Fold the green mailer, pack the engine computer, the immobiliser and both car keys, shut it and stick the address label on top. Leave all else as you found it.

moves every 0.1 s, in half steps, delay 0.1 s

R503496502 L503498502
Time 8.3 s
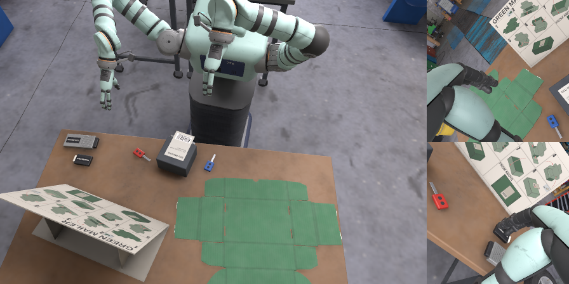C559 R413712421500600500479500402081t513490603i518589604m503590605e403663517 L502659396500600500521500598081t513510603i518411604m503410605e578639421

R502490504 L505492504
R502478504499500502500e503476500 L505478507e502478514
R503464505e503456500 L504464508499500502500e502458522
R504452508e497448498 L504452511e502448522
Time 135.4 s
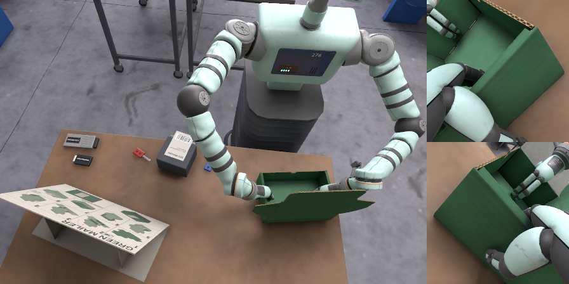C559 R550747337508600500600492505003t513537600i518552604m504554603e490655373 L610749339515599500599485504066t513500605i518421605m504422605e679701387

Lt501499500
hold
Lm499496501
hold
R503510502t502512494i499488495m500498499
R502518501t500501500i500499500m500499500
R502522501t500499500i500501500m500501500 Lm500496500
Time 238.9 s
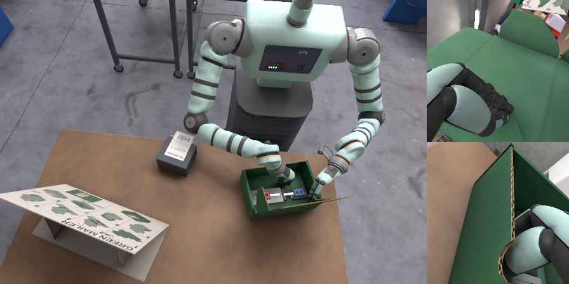C559 R573751356495600501596505473000t512542599i521537604m503538604e491715397 L587719329467577445560562551000t510465602i518461605m503459605e664724414

hold
Li500501500
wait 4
L502498517502502501500
L506498543502506504500
L521500557504514508500
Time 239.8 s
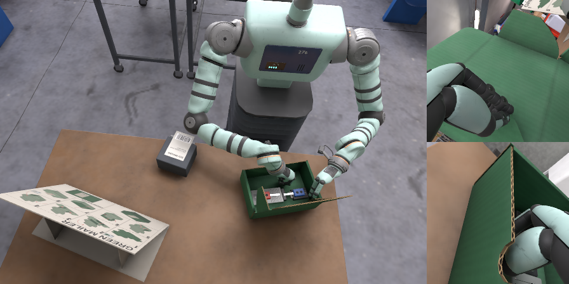C559 R573751356495600501596505473000t512542599i521537604m503538604e491715397 L587719330467577445560562551000t510465602i518462604m503458606e664724415

L541500558508524512500m500501499
L545498543510528510500t501498500
L535498520508524509500
L523498506508520506500
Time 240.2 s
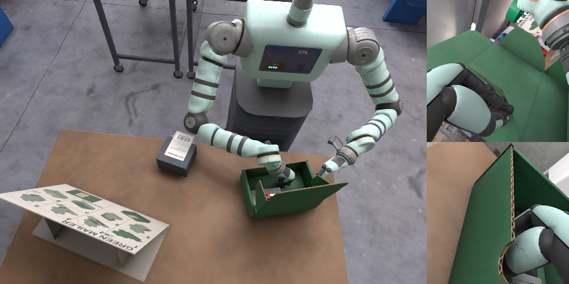C559 R573751356495600501596505473000t512542599i521537604m503538604e491715397 L594719342454576455563564544000t510465602i518462604m503458605e682713420

L522498502507518503500e550404466
L526498500506516502500
L525498497506516502500
L518496499505514504500
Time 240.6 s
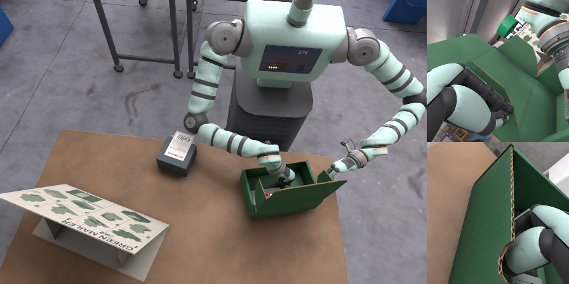C559 R573751356495600501596505473000t512542599i521537604m503538604e491714397 L599719343446577465566564539000t510465602i518462604m503458605e693693414

L507494503
hold
hold
R496488502m499504502 L507498533514496508500m500502499
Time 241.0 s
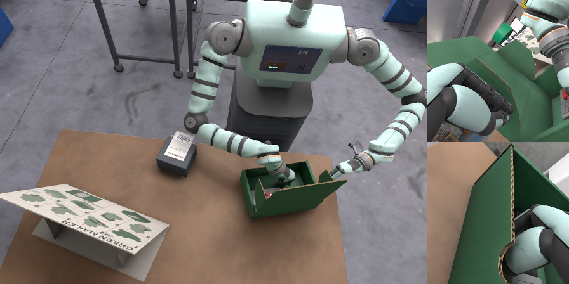C559 R573751356495600501596505473000t512542599i521537604m503538604e491714397 L602719343443576470567565536000t510465602i518462604m503458605e692697416

R495464503500502500500t494487504i505513504m498513505 L517498562530490517500
R493428505t494465505i504530504m497530506 L509498559546486526500e524474534
R487400510498502499500t492451502i500544499m497543503 L495500545557482535500
R472388513496510486500t500459499i497536497m499539498 L485504532562480537500
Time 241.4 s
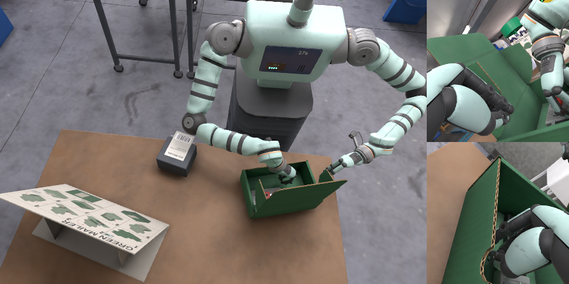C559 R572743356495600501596505472007t508531603i526551608m501550609e489711395 L604719353435574482557563553000t510465602i518462604m503458605e697693423

R459384516492520475500t503474497i496524496m502524496e443480513 L481504523562480537500
R466382511491526473500t503489498i496512497m503512497e453484514 L479506519562480537500
R483384502490526474500i497507498m503504498e473480499 L479508517562480537500
R501386483488526477500t501499500i497503499m502502499e495474481 L478510511562480537500
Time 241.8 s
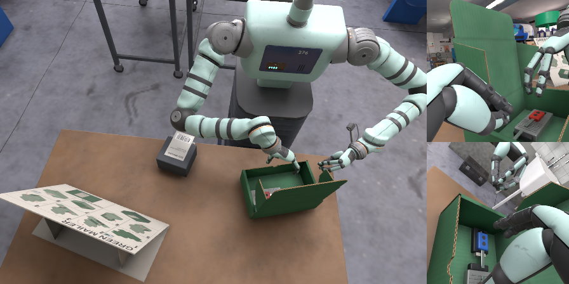C559 R566718358509599495591489460081t508490602i522586605m501588607e479705395 L600720359417556502530541586000t510465602i518462604m503458605e698691424

R516388464486526479500t503499500e516468467 L475516506559480535500
R527390450486526479500e531466458 L467536499546484526500
R532392441486526479500t503500501i499500500e542466457 L461552497529490515500
R533398437488524480500 L473536499512496507500
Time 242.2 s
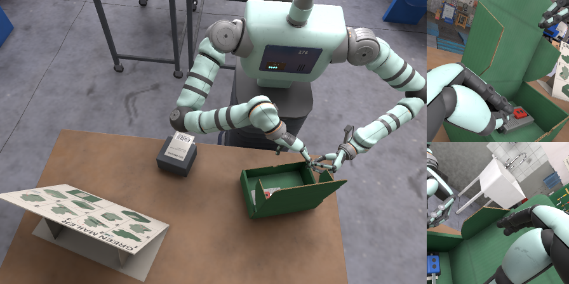C559 R569694350523596482578471445081t510489602i519589604m503590606e481698388 L594724360405531508511506599000t510465602i518462604m503458605e695695421

R535402433488522483500 L490510502
R542402428489520488500i499500500 L499500504501500498500
R548404423491516493500t501501500m500500499
R543426417492514494500
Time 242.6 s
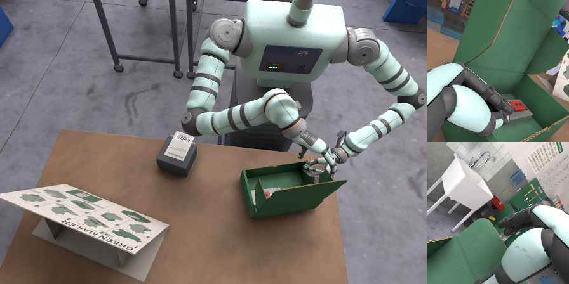C559 R578673335530591471564458436081t512489603i519589604m503590606e493687378 L590729360404527509509500600000t510465602i518462604m503458605e692700420

R533456414494514495500
R524510412495510496500
R515552417
R504544450
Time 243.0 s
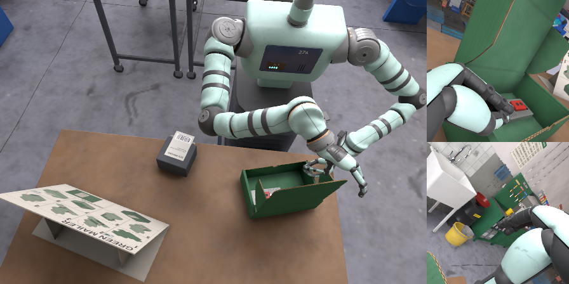C559 R586664315530589466557455432081t513490603i518589604m503590605e505678373 L591730360404527509509499600000t510465602i518462604m503458605e692699420

R500516484
hold
hold
L499496502
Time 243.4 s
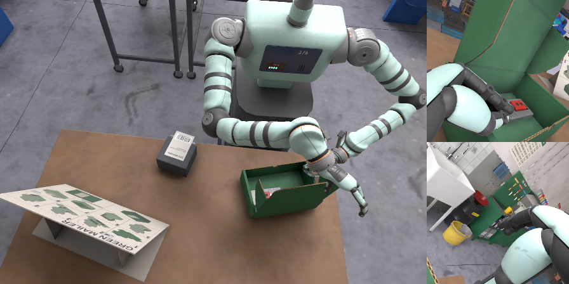C559 R587670308530589464557454432081t513490603i518589604m503590605e507680373 L591729360404527509509499600000t510465602i518462604m503458605e692699420

hold
hold
hold
hold
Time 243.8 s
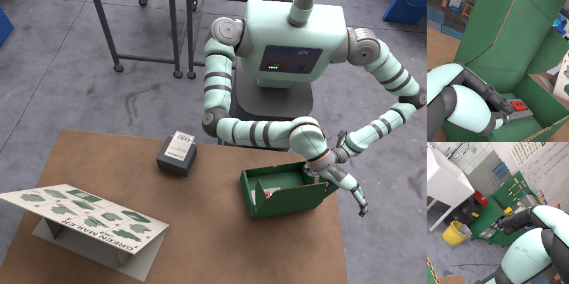C559 R587671308530589464557453432081t513490603i518589604m503590605e507680373 L591729359404527509509499600000t510465602i518462604m503458605e692699420

hold
hold
hold
hold
Lt501498500
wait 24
R497508507 L499506502
R491520524 L499512502
R481516585 L499512502
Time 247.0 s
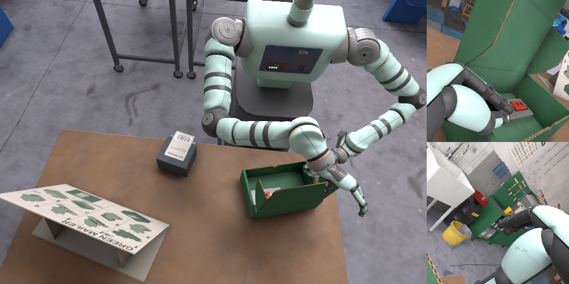C559 R587671309530588464557453432081t513490603i518589604m503590605e507681374 L591730359404527509509499600000t510465603i518461604m503458605e692700420

R472508644 L499508502
R472518647500500500500e459556529
R478536621e473556530 L499506502t501498499
R483550594503500502500t500499500
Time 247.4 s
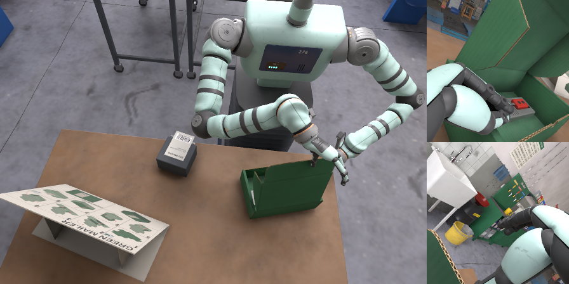C559 R582675333530588463556452433081t513490603i518589604m503590605e498692379 L591731360404528508509501600000t510465603i518461604m503458605e691702421

R487556577505500504500
R490550554506498505500
R495542532506498505500t501498499
R499538517505500504500t501497499
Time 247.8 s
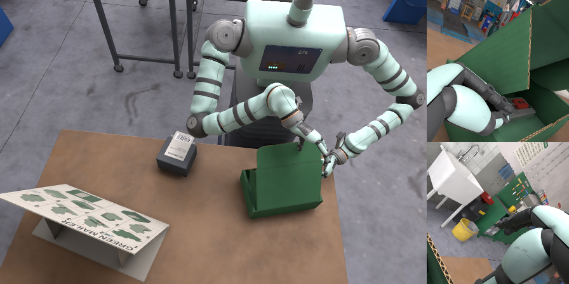C559 R580687350529589465557454432081t512491604i518589604m503590605e494702386 L591732359404528508509501600000t510465603i519461604m504458605e691702421

R498536509505500504500
R498536509508500506500t501497499
R500540510509500507500t501498499
R502550507511500509500
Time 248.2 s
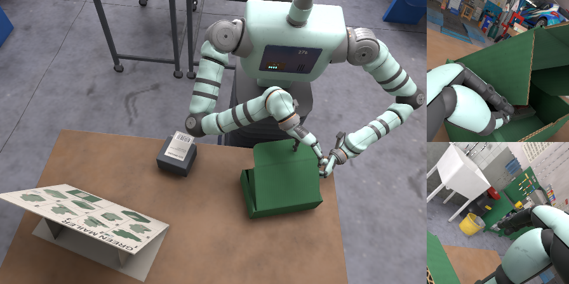C559 R579695353525591469559460430081t512491603i518589604m503590605e493706388 L591732359405529508509501600000t510465603i518463604m504458605e691702420

R503556502514500511500
R504552495514500511500t502499499 Lt502492497i500501499m500504498
R504550488514500511500t502500500 Lt503486495i499505498m500506497
R505552484520500516500t503502501 Lt504485495
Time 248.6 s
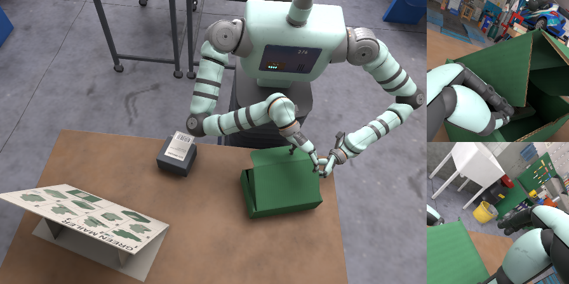C559 R579706354518596478562472426081t512491603i518589604m503590605e494707389 L590732360405529508509502600000t509465602i518464603m504458605e691702420

R505550481525500520500t502505502
R503530487516500512500t501507502 Lt504487496i499504498
R502510494505500504500t499509502
Rt499507501
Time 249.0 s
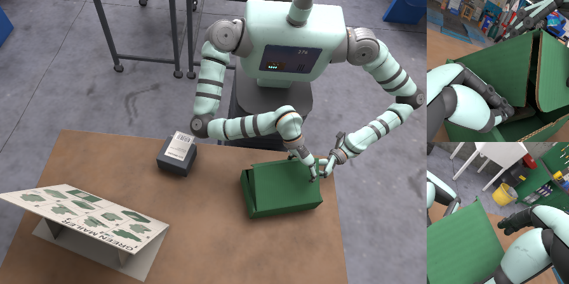C559 R580715352506600494564491424081t516489602i518589604m503590605e497705387 L591732359405529508509501600000t510462602i518464603m504457606e691702420

Rt499505501 Lt504489496i498503498
Rt499503500 Lt503491497i498502499m500505497
Lt503492497
Rt498503501 Lt503491496i499505498m500506497
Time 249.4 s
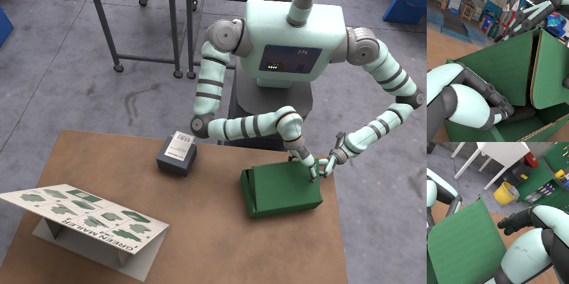C559 R580716352505600494564492424081t514492603i518589604m503590605e497705387 L591732359404528508509501600000t510461603i518462604m503457606e691702421

R498498499 Lt503499499i501500500m500503498
Lt502501500i501498501m500502499
Lt502502500
Rt498504500 Lt502499500
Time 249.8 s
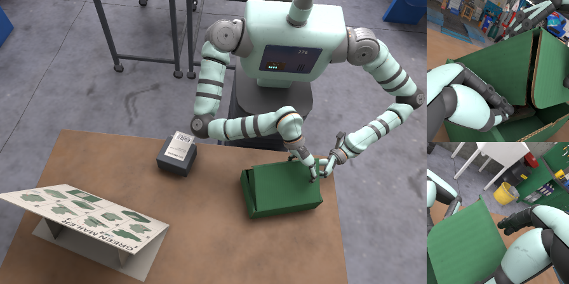C559 R580716352505600494564492424081t514491603i518589604m503590605e497705387 L591732359404528508509501600000t510463603i518462604m504457606e691702421

Rt498503500 Lt502499500
hold
hold
Lt501499499
hold
Lt501500499i501498500m499502499
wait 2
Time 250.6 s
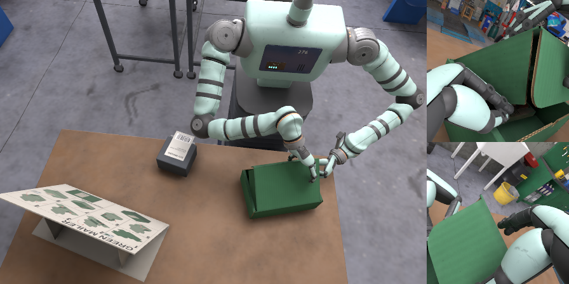C559 R580716352505600494564492424081t513492603i518589604m503590605e497705387 L591732359404528508509501600000t510463602i518462604m503457606e691702421

Lt501499500
hold
Lt501499500
hold
hold
hold
Li502496501
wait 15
Lm500502499
hold
hold
R499506492497500498500 L510502503503500502500
R500514487494502498500 L522498505
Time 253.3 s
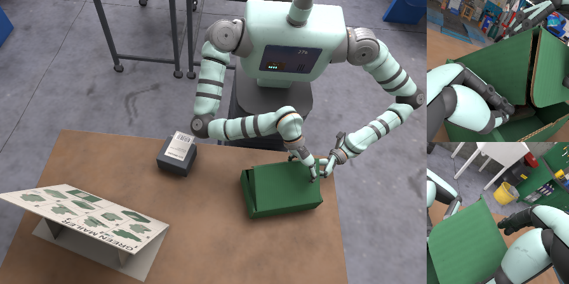C559 R580716352505600494564492424081t513492603i518589604m503590605e497705387 L591732359404528508509501600000t510464602i519463604m503457606e691702420

R500516490494502498500 L529494505
R501516496495500496500t498502500 L531492507
R499518504489500491500 L521494506
R493524512484500488500
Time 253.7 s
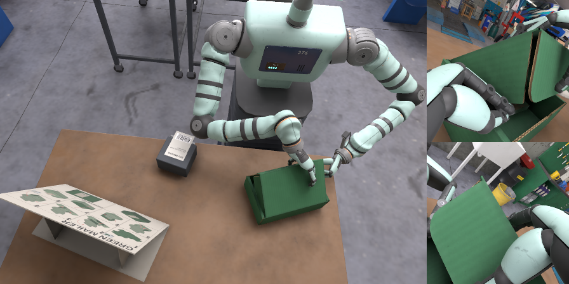C559 R581719349507599491563488423081t514493603i518591603m503590605e497707389 L596731360404528509509500600000t510463602i519462604m503456606e693701425

R490526515483500486500i499497501
R491526518483498486500i499496501
R487522523i499495502
R483514525498500499500i499494502 Lm500504498
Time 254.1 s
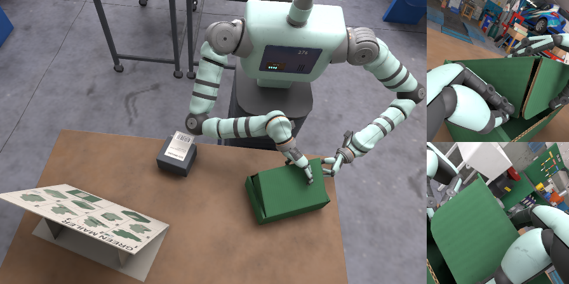C559 R580724352517596479561473426081t514493603i518593603m503591605e491715397 L597730360404527509509500600000t510463602i519462604m503456606e694701426

R488508516502500501500i500492503m501497501
hold
R498500503t497502500i500491503m501496501
Ri500491503m500495501
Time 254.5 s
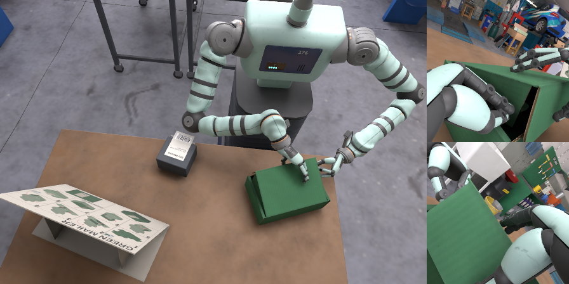C559 R578726355518596478561472426081t514493603i518593603m503592605e489717401 L597730360404527509509500600000t510463602i519462604m503457606e694701426

Ri500490503
Li501497501
Ri500491503m500496501
Ri500491503
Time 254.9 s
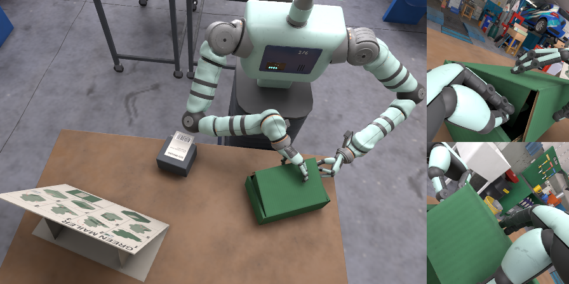C559 R578726355518596478561472426081t513493603i518590604m503590605e489717401 L597730360404527509509500600000t510463602i519462604m503457606e694701426

Rt499501500
hold
hold
hold
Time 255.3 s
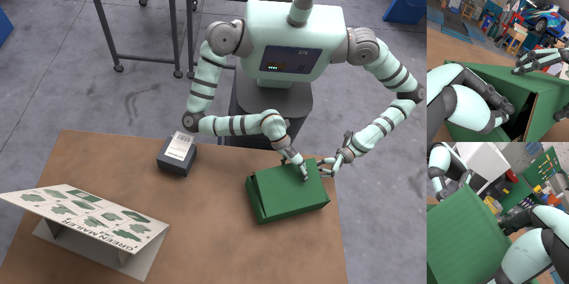C559 R578726355518596478561472426081t513493602i518589604m503589606e489717401 L597730360404527509509500600000t510463602i519462604m503457606e694701426

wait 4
Rm500499500
Rt499502501
Li500497501
Rt500502501
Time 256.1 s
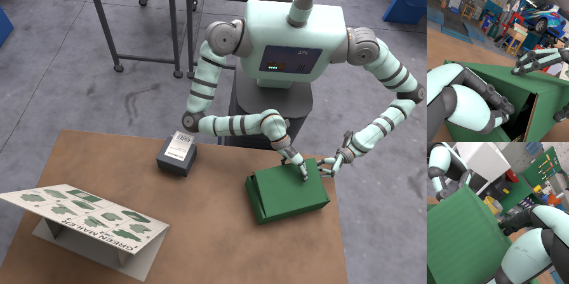C559 R578726355518596478561472426081t513492603i518589604m503589606e489717401 L597730360404527509509500600000t510463602i519462604m503457606e694701426

Ri500493502
Rm500501500 Li501497501
Rt499503500i500494502
hold
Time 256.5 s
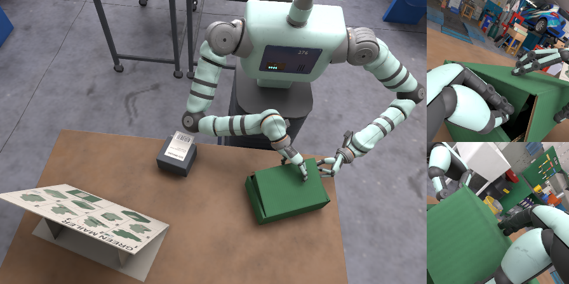C559 R578726355518596478561472426081t514491603i518588605m503589606e489717401 L597730360404527509509500600000t509463602i519462604m503457606e694701426

Rt499503501
Rt498503501i500494502
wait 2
Rt498503500i500495501
hold
Ri500496501
Rt498503501
hold
Ri500497501
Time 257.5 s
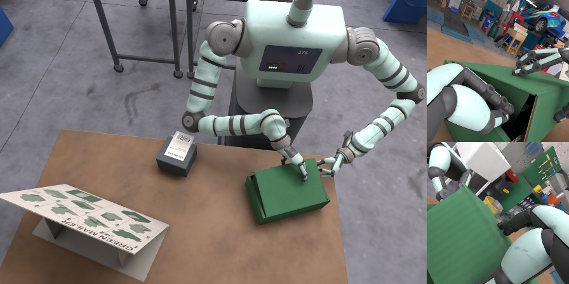C559 R578726355518596478561472426081t513492603i518587605m503589606e489717401 L597730360404527509509500600000t509463602i519462604m503457606e694701426

Ri500498501
Rt498503500
Ri500498501
Ri500498501
hold
Rt498503501
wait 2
Rt498503500
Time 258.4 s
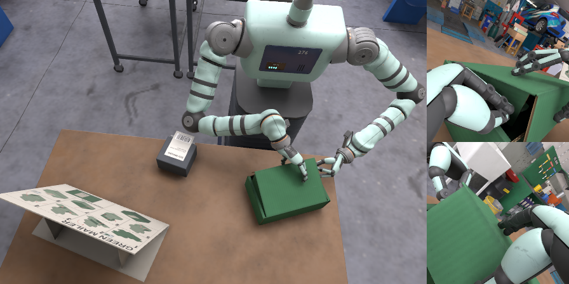C559 R578726355517596479561472426081t513492603i518589604m503589606e489717401 L597730360404527509509500600000t509463602i519462604m503457606e694701426

Rt498502500i500498501
hold
Rt498503501
hold
hold
Rt498503500
hold
Rt498502500
Li500498501
Rt498503501
hold
Lt502499500
Rt498502500
hold
Ri500499501
Lt501499500
Rt498502500
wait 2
R503488500503496502500t498503501 L500492503
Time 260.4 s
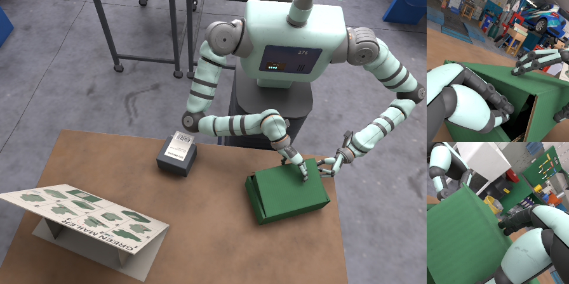C559 R578726355517596479561472426081t513492603i518589604m503589606e489717401 L597730360404527509509500600000t510463603i519461604m503457606e694701426

R506478499506494505500 L505486504
R507472498511496509500 L512488504
R505470497513498513500 L519494505
R505470494514498514500t500502500 L515500504
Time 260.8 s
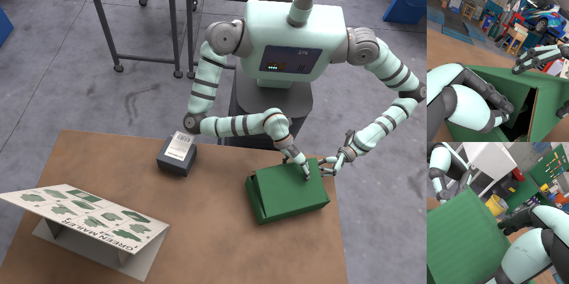C559 R579723355514598484564479426081t512492603i518588604m503590606e491713396 L598729361404527509509500600000t510463603i519460605m503457606e695699427

R503474493514500511500 L506506502
R501482493509500507500 L499508502
R501492493505500504500 L499510502
R502500491t500502500
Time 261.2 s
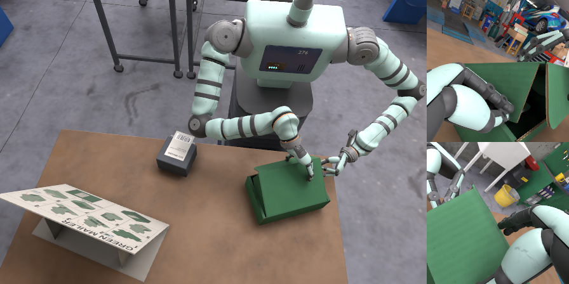C559 R579718354506600493566491425081t512492603i518588604m503590606e495707389 L600729361404527509509500600000t510463603i519460605m503458605e695700429

R503506490498500499500t500502500i501500500
R503510487
R504510485500500500500 Lt501500499m500502499
R504510488502500501500 Lm500501500
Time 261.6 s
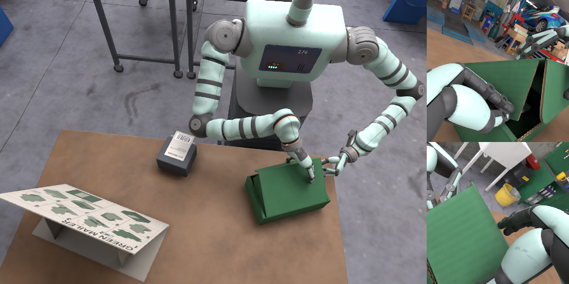C559 R580719352506600493566491425081t513492603i518589604m503590606e496707388 L600729361404527508509500600000t510463603i519460605m503458605e694701430

R503508490
R502504494i499498500
Rt500502500
Ri499497501
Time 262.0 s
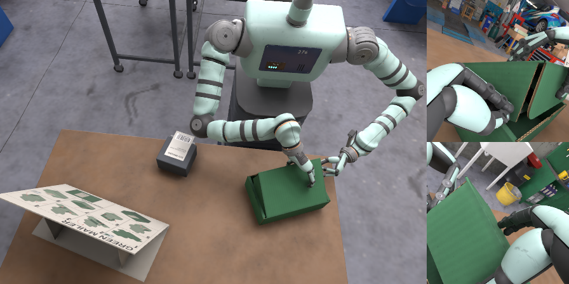C559 R580721350505600494566493425081t513492603i518589604m503590606e497707388 L600730361404527508509500600000t510464602i519460605m504458605e694701430

Ri499496501
Rt500503501i499495502 Lt501499500
Ri500494502
Ri500493502
Li500501500
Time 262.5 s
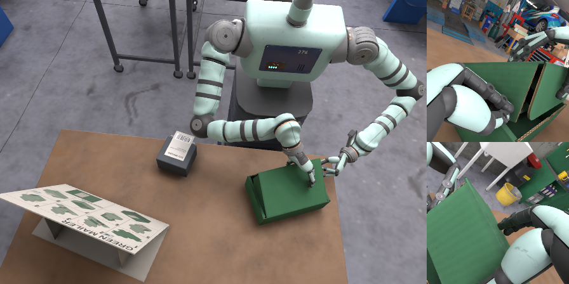C559 R580721349505600494566492425081t513490602i518587605m503590606e497707388 L600730361404527508509500600000t510464602i519460605m504458605e694701430

Ri500493501
hold
Ri500493502
Ri499492502
Ri499491502
hold
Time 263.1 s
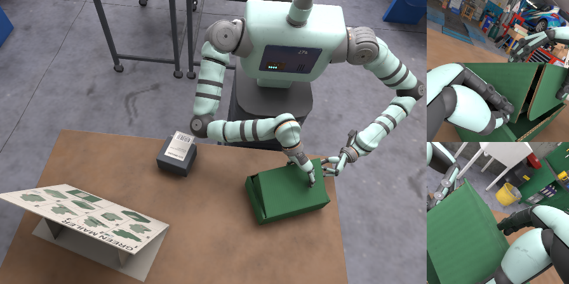C559 R580721349505600494566492425081t513490603i517585605m503590606e497707388 L600730361404527508509500600000t510464602i519461604m504458605e694701430

Rt499504501i500491502
Ri500491502
hold
Ri500490502
hold
hold
Rt498505501
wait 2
Li500499500
Ri499490502
Rt498504500
